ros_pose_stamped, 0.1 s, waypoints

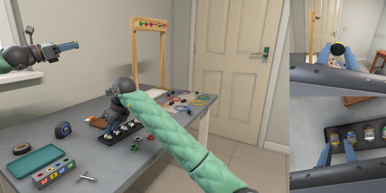R 768 -66 56, 25 34 -91, 80 -60 0, 30. L 869 80 396, 54 -82 18, -83 -56 -8, 34. Camera 107 -215 408, 95 1 -31, 0 -100 -3
right_pose: {position: {x: 0.7677, y: -0.0660, z: 0.0555}, orientation: {x: -0.874, y: -0.436, z: -0.192, w: 0.096}}
right_gripper: {position: 0.0304}
left_pose: {position: {x: 0.8686, y: 0.0796, z: 0.3961}, orientation: {x: 0.550, y: -0.328, z: 0.691, w: 0.336}}
left_gripper: {position: 0.0342}

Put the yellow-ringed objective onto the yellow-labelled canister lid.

right_pose: {position: {x: 0.7665, y: -0.0618, z: 0.0483}, orientation: {x: -0.874, y: -0.436, z: -0.193, w: 0.096}}
left_pose: {position: {x: 0.8696, y: 0.0790, z: 0.3958}, orientation: {x: 0.550, y: -0.327, z: 0.691, w: 0.337}}
left_gripper: {position: 0.0000}
